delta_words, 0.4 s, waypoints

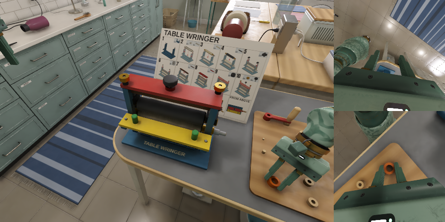R 312 473 185, -37 88 -30, -62 1 78, 27. L -414 211 368, -1 100 0, 7 0 100, 54. Base. Head 7 45. Camera 498, 0 71 70, 100 0 0

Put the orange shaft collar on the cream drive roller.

R up 10 cw 1 tipright 1 close 27 L right 0 B500500500 E500500
